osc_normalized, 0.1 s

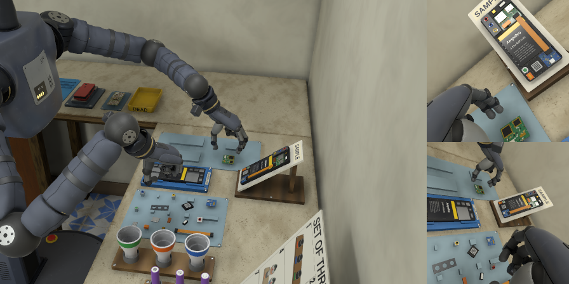R 499 -188 945, 0 0 -100, 71 71 0, 16, tips 17 25 106, 17 69 107, 6 44 74, -10 40 66, -21 39 59. L 632 121 855, 0 0 -100, -100 2 0, 57, tips 15 -11 124, 24 -83 125, 6 -83 126, -10 -40 66, -22 -39 60. Base. Camera 714 -1049 1644, -9 83 -55, 99 13 3

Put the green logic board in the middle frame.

[0.000, 0.000, 0.000, 0.000, 0.000, 0.000, 0.65, 0.000, 0.000, 0.000, 0.000, 0.000, 0.000, 0.000, 0.000, 0.000, 0.000, 0.000, 0.000, 0.000, 0.000, 0.000, 0.012, 0.012, -0.020, 0.000, 0.000, 0.000, -0.18, 0.000, 0.000, 0.000, 0.000, 0.000, 0.000, 0.000, 0.000, 0.000, 0.000, 0.000, 0.000, 0.000, 0.000, 0.000, 0.000, 0.000, 0.000]
